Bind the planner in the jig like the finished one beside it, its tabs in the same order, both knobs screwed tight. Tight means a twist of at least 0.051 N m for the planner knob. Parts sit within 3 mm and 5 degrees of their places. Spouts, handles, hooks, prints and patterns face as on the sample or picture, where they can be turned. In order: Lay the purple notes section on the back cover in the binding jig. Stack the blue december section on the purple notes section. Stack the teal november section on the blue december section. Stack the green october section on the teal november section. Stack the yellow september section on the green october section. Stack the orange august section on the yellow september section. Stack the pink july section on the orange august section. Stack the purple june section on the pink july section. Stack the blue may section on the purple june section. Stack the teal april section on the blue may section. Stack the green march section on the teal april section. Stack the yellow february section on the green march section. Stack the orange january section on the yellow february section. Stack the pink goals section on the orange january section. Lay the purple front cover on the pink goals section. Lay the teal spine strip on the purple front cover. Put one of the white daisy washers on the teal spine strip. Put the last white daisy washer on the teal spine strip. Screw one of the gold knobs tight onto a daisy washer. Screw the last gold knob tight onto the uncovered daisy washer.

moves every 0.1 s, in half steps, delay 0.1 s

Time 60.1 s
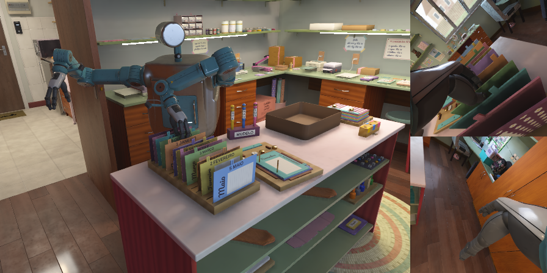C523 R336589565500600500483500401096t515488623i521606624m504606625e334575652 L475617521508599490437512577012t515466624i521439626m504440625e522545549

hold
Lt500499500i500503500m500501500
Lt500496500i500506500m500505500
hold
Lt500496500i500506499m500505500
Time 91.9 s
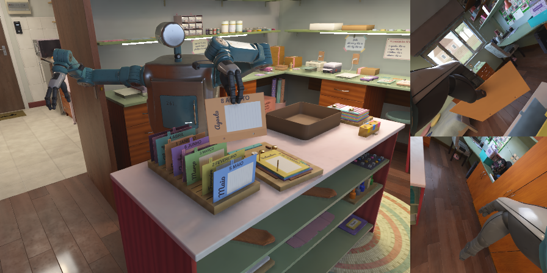C523 R336589565500600500483500401096t515488623i521606624m504606625e334575652 L526563464514589457473545585000t515460624i522447625m504446625e564544560

L542506474475528496500
L544512475475528496500
L545512478474528498500
L544514484474530498500
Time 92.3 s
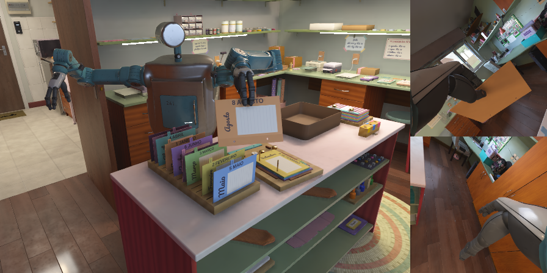C523 R336589565500600500483500401096t515488623i521606624m504606625e334575652 L536564457504578437495563577000t515460624i522447625m504446625e576552565

L542514488475530501500t502489496
L542514492476530503500
L540514500478532504500
L538514508480534503500
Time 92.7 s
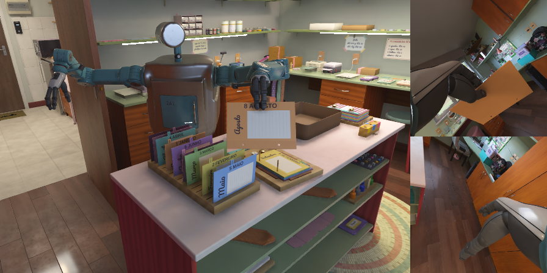C523 R336589565500600500483500401096t515488623i521606624m504606625e334575652 L545567455488565425510576564000t516460624i522447625m504446625e585561572

L535512515480534503500
L532512525481534506500
L530514533486536506500
L530514542487536507500
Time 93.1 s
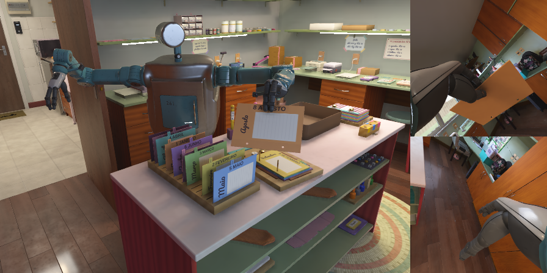C523 R336589565500600500483500401096t515488623i521606624m504606625e334575652 L551569460466554423522584550000t516460624i522447625m504446625e590567578

L528518550489536508500
L527526558490538506500
L527534565493538505500
L531542572495536506500
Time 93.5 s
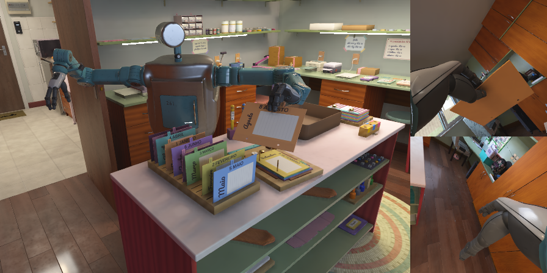C523 R336589565500600500483500401096t515488623i521606624m504606625e334575652 L556573471447547430529588537000t516460624i522447625m504446625e593570583

L535550578496534504500
L536556579496532504500
L538560580498528504500
L539566578499522502500
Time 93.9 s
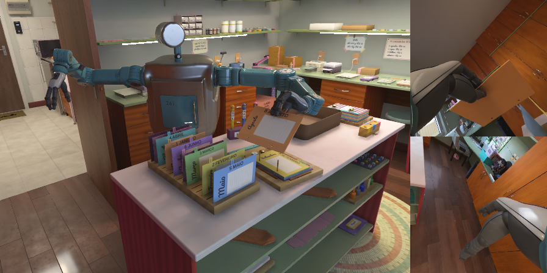C523 R336589566500600500483500401096t515488623i521606624m504606625e334575652 L563584488430543443534590527000t516460624i522447625m504446625e596574588

L541570574499516502500
L543572571499512502500
L544572567500510500500
L542568559
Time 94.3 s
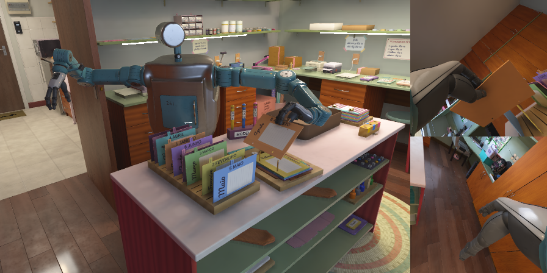C523 R336589565500600500483500401096t515488623i521606624m504606625e334575652 L573599504424542451535591522000t516460624i522447625m504446625e598577592

L538562548504502497500
L533556537505500494500
L526548524505500491500
L520542517507500490500
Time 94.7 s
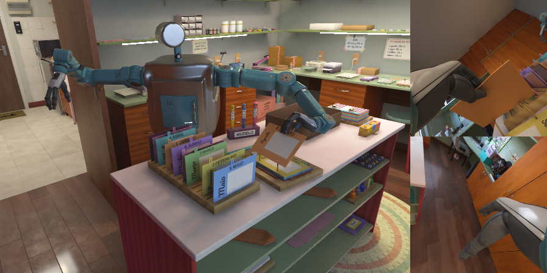C523 R336589566500600500483500401096t515488623i521606624m504606625e334575652 L581612514424545453538589524000t516460624i522447625m504446625e598580593

L516538513508500488500
L513530509508500488500
L509522505505502491500
L505514503
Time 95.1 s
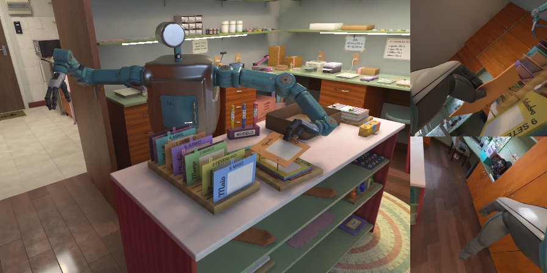C523 R336589566500600500483500401096t515488623i521606624m504606625e334575652 L584620517428553455545585528000t516460624i522447625m504446625e597581591

L502504501501500498500
L500500500
hold
hold
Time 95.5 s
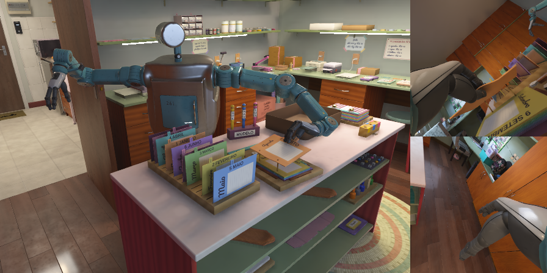C523 R336589565500600500483500401096t515488623i521606624m504606625e334575652 L585621517429555456547584529000t516460624i522447625m504446625e597581591

hold
L499500502
L498500504
hold
L501498503
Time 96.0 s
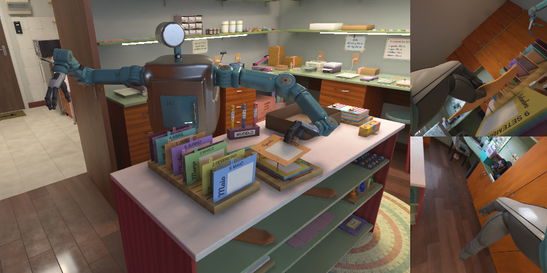C523 R336589565500600500483500401096t515488623i521606624m504606625e334575652 L584621518429555456546584529000t516460624i522447625m504446625e597581592

L503500504
L505500503
L505500503
hold
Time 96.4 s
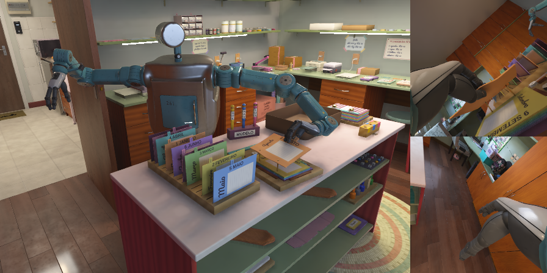C523 R336589565500600500483500401096t515488623i521606624m504606625e334575652 L585621518429555456547584529000t516460624i522447625m504446625e597581592

L505500503
L505502503
L502506501
L500510500501500498500
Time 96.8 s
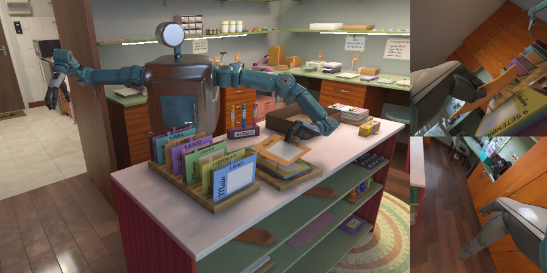C523 R336589565500600500483500401096t515488623i521606624m504606625e334575652 L585621518429554456546584528000t516460624i522447625m504446625e597582591

L502514501503500495500
L500522500507500490500t503489496i498508496m500503499
L496532498511500483500
L495540497513500479500
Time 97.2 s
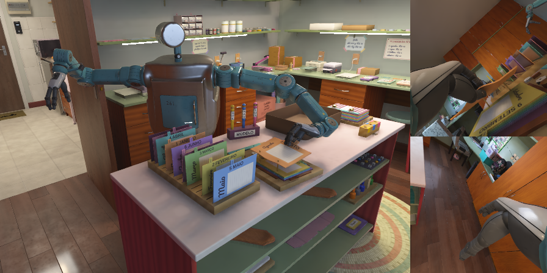C523 R336589565500600500483500401096t515488623i521606624m504606625e334575652 L585627518433562459552579532000t516460624i521447625m504447625e597582591

L496544498514500478500
L498536499512500481500
L498526499506500488500
L498514499504500493500
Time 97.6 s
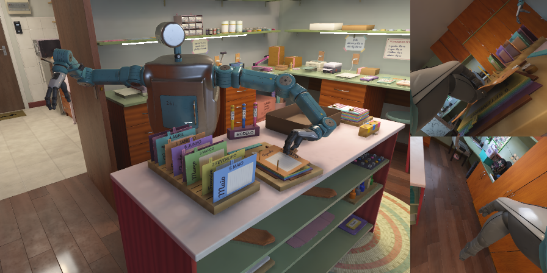C523 R336589565500600500483500401096t515488623i521606624m504606625e334575652 L585635518442573464562569538000t516460624i520447625m504447625e597581591

hold
hold
Lt501491497i500506498m500502499
Lt500497499i500502499m500501500
Lt500501500i500499500m500499500
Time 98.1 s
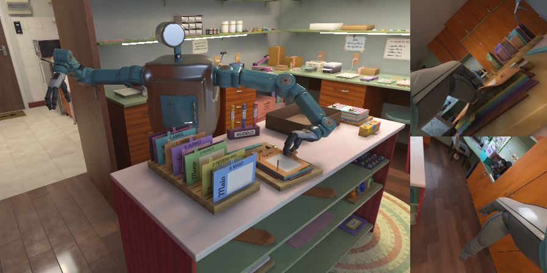C523 R336589565500600500483500401096t515488623i521606624m504606625e334575652 L585635518443574464563568538000t516461624i521447625m504447625e597581591

Lt500501500i500499500m500498500
Lt501501500i500498500m500497500
Lt501501500i500497500m500497500
Lt501503499i500496500m500497500
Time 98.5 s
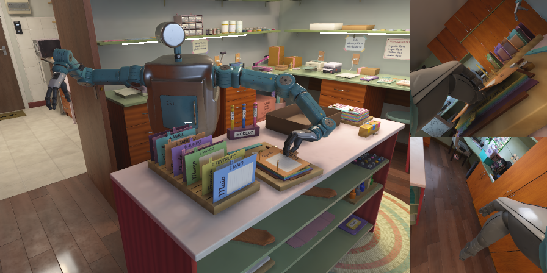C523 R336589565500600500483500401096t515488623i521606624m504606625e334575652 L585635518443574464563568539003t516464625i521446625m504445625e597581591

hold
Lm500498500
hold
hold
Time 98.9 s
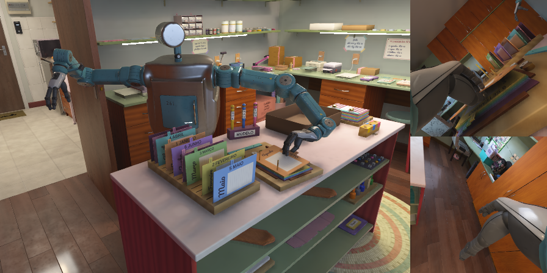C523 R336589565500600500483500401096t515488623i521606624m504606625e334575652 L585635518443574464563568538009t516466624i521442625m504442625e597581591

Lt500499500
L502498501
L510498507
L519498512
L530496520
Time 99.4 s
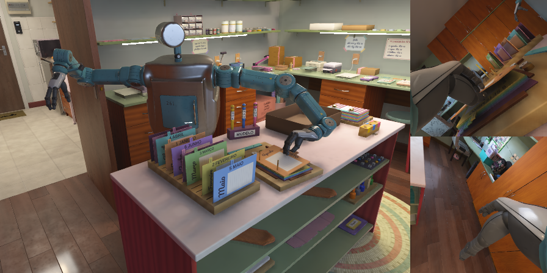C523 R336589565500600500483500401096t515488623i521606624m504606625e334575652 L587635519443574464563568539008t516465624i521442625m504441625e597581592

L534496522
L520496514499494502500
L496494503498486504500i500499500m500499500
L471488492497478505500t499501500
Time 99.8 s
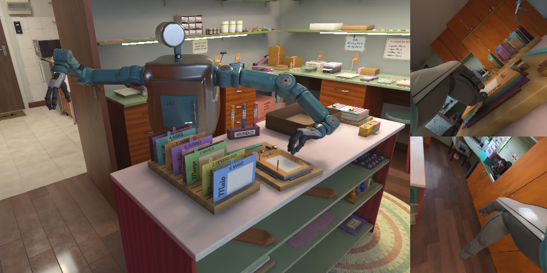C523 R336589565500600500483500401096t515488623i521606624m504606625e334575652 L591634522443573461560569541008t516465624i521442625m504441625e598580595

L449482481496472504500t499501501i500498501
L432474475496466504500
L422468472499464502500e514484574
L415462468501464498500e510494565
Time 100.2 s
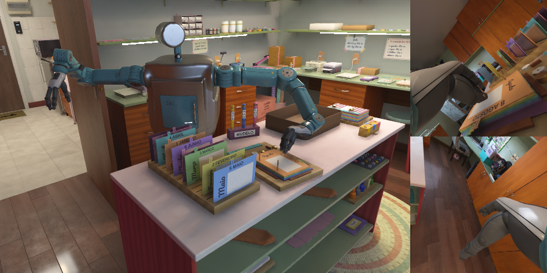C523 R336589566500600500483500401096t515488623i521606624m504606625e334575652 L576628516455571446545571554011t516466625i521440626m504441625e602575610

L413456465504464496500
L411452464509466496500
L413452465510470494500
L422458472513478493500
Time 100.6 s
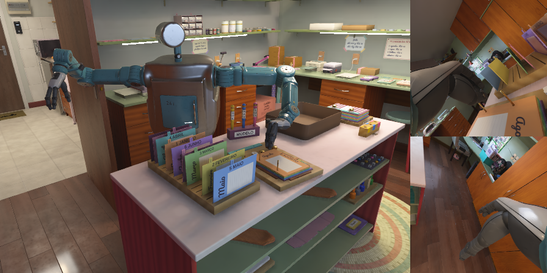C523 R336589566500600500483500401096t515488623i521606624m504606625e334575652 L559619508469575441535566567011t516466625i521440626m504441625e602576616

L434464480514484494500
L440466481514484494500
L433458477515480492500e495488439
L421448474520478492500
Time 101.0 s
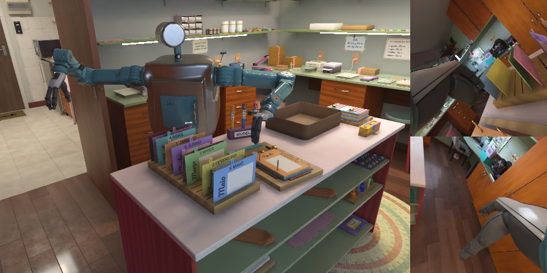C523 R336589566500600500483500401096t515488623i521606624m504606625e334575652 L545611504481583447528556578011t515466625i521440626m504441625e602579608

L414444475523478494500
L414444479526478493500
L416446489529480492500
L419448497530480493500
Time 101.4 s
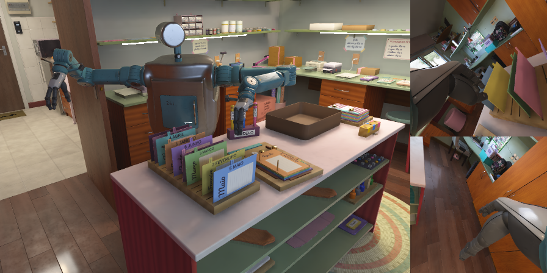C523 R336589565500600500483500401096t515488623i521606624m504606625e334575652 L527600501492592462518539591011t516466625i521440626m504441625e594564585

L419450509530478495500
L419454518529478497500e426422429
L422460530528478498500e423426443
L423466542528476498500e419432452
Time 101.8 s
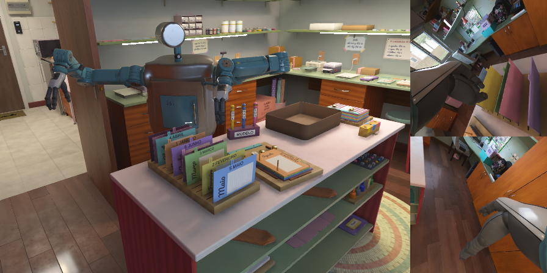C523 R336589565500600500483500401096t515488623i521606624m504606625e334575652 L510590505499598482503518598011t516466625i521440626m504441625e578548569

L425476552524472501500e419440461
L425486559520470501500
L426496561515468501500
L426504561511466501500e411454477
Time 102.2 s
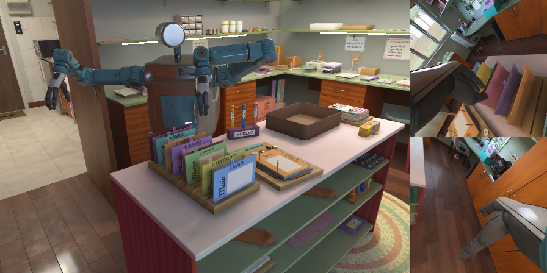C523 R336589565500600500483500401096t515488623i521606624m504606625e334575652 L492587520501600499477501597011t516466625i521440626m504441625e560536562

L426514557507464504500e403458483
L427522551504464502500e401470483
L428530540502464501500e395486481
L428538531500464500500e390498483
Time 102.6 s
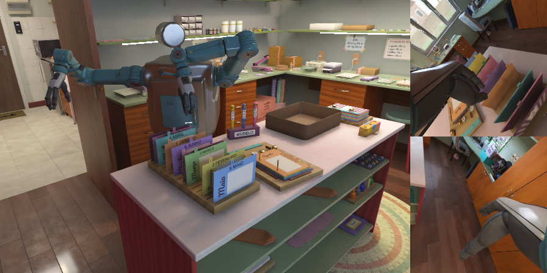C523 R336589565500600500483500401096t515488623i521606624m504606625e334575652 L476592530500600501452499588011t516466625i521440626m504441625e539530558

L436546521498466499500
L444554512496472498500
L463562506496482498500
L481566502498490499500
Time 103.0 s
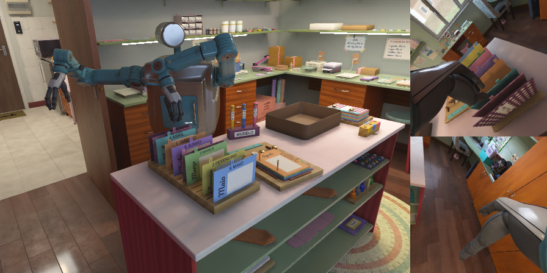C523 R336589565500600500483500401096t515488623i521606624m504606625e334575652 L467603532502600499438502578011t516466625i521440626m504441625e519534554

L494562499
L499558497
L504546497
L505530494
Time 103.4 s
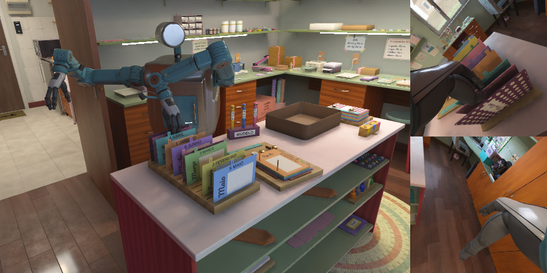C523 R336589566500600500483500401096t515488623i521606624m504606625e334575652 L466614532502600498436503577009t516466625i521440626m504444623e516540551

L505526494m500495503
Lm500493504
Lm500493503
Lm500499500
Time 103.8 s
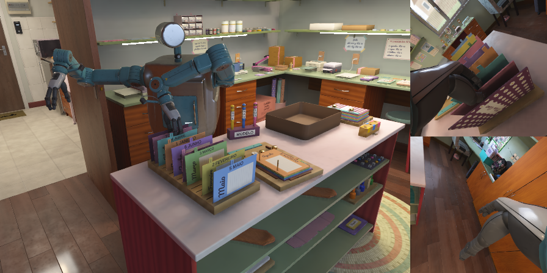C523 R336589565500600500483500401096t515488623i521606624m504606625e334575652 L467617531502600499436502577012t516466625i521440626m504439626e516542551

hold
hold
hold
hold
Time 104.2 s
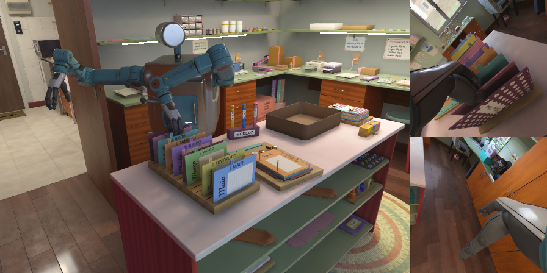C523 R336589565500600500483500401096t515488623i521606624m504606625e334575652 L467617531501600499436502577011t515466625i521440626m504439626e517541551

Lt500495500i500506500m500505500
hold
Lt500495500i500507500m500506500
Lt500495500i500506500m500506500
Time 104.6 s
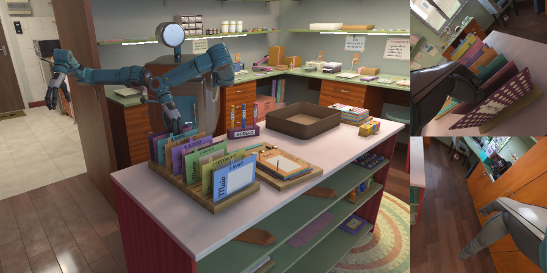C523 R336589565500600500483500401096t515488623i521606624m504606625e334575652 L467617531501600499436502577001t516462625i521446626m504445626e517541551

L500494500t500495500m500506500
L500478500t500496498i500504498m500501499
L500454500t500491496i500506497m500501498
L500424500t501487494i500508496m500502497
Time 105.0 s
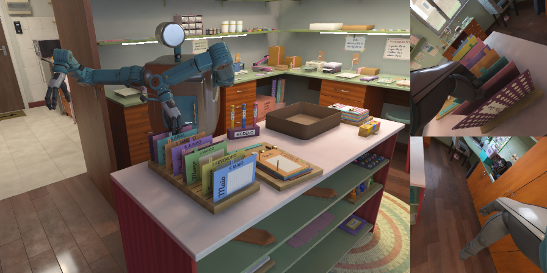C523 R336589565500600500483500401096t515488623i521606624m504606625e334575652 L467612531501600499436502577000t515461625i521447626m504446626e518539552

L500402500
L500394500t501488496i499508497m500504498
L500392500
L500392500e505440543
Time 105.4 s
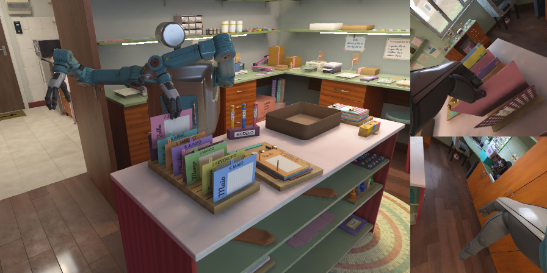C523 R336589565500600500483500401096t515488623i521606624m504606625e334575652 L467590531501600499436502577000t515460624i521447625m504446625e521530557

L503404495498502499500e504442545
L509424487495508497500e510464530
L518446473492514494500e522484514
L529464456488522492500e532492507
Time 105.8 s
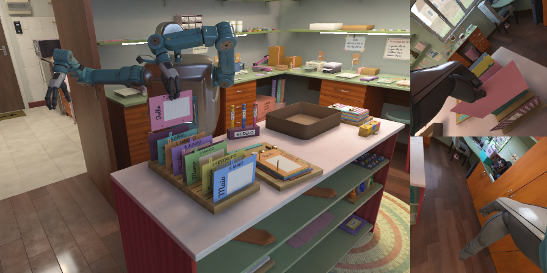C523 R336589566500600500483500401096t515488623i521606624m504606625e334575652 L469573528503600496441506581000t515460624i521447626m504446625e524521563

L536474446485528490500
L541482440483530489500
L546486436480532490500
L549492435479532492500
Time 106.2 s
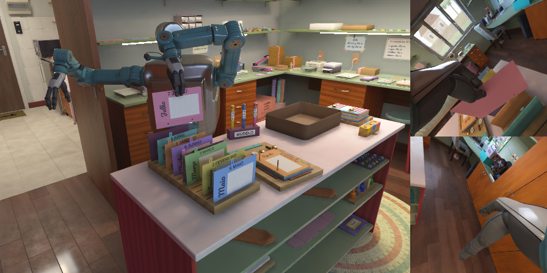C523 R336589565500600500483500401096t515488623i521606624m504606625e334575652 L478568515508598482461520590000t515460624i521447626m504446625e535522564

L550496436479530494500
L553502435478530495500
L555504436478530495500
L557506437476530495500
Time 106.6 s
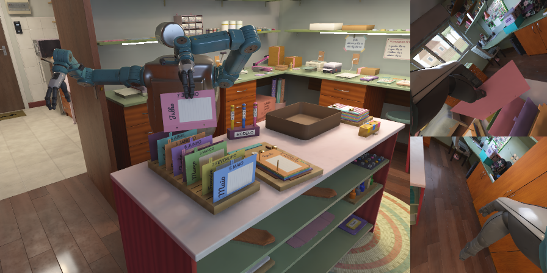C523 R336589565500600500483500401096t515488623i521606624m504606625e334575652 L489568500506593465483536592000t515460624i521447626m504446625e552528563

L558508439475530496500
L561510441475530501500
L566512446475528501500
L567512451475528501500e579560526
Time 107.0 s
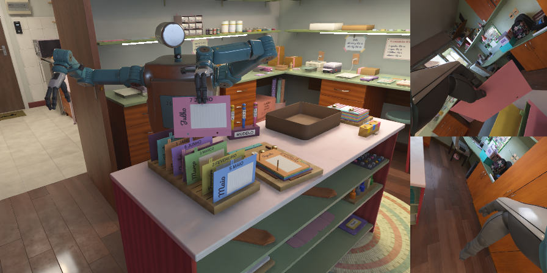C523 R336589565500600500483500401096t515488623i521606624m504606625e334575652 L502569487498585448503552585000t515460624i521447626m504446625e570539566

L570512455476530503500e578560537
L571510462475530505500
L573512467477530506500
L573510476476530508500
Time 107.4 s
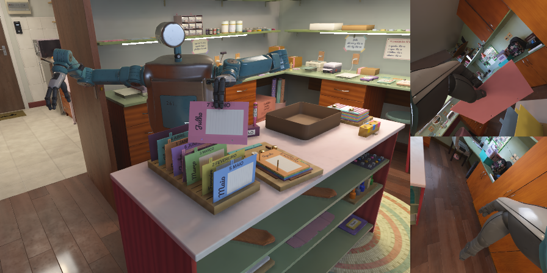C523 R336589565500600500483500401096t515488623i521606624m504606625e334575652 L516572478483575436519567572000t515460624i521447626m504446625e585553574

L574508486478530509500
L576508496479532510500
L577508503479532510500
L576512514481534511500
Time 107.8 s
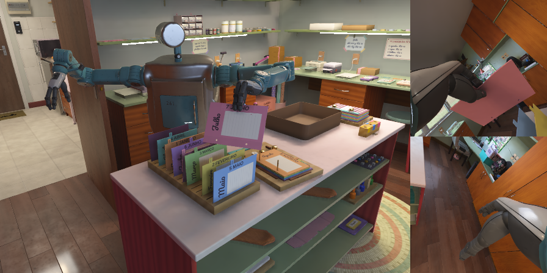C523 R336589565500600500483500401096t515488623i521606624m504606625e334575652 L534573476460560431530580552000t515460624i521447626m504446625e594565584

L575516524484534510500
L577520534486534511500
L579526544487534512500
L578534555490532511500
